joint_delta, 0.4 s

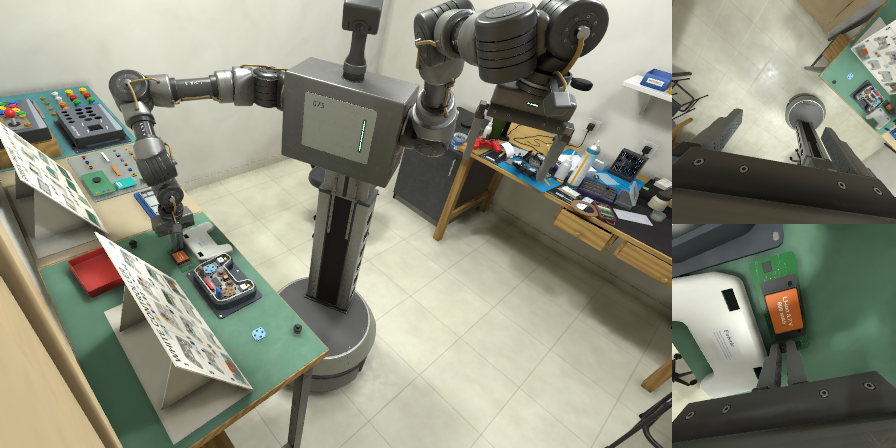R joints 90 52 -123 111 -58 -11 -98, 426 -376 19, 0 0 -100, 89 -45 0, 9. L joints 146 -6 141 61 -80 115 69, 481 411 617, 0 0 -100, 0 -100 0, 110. Torso joints 813. Camera 1126 328 914, -74 -21 -63, -37 92 12

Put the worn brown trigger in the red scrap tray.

R573470515542444548577501 L499501498496507501505500 T499
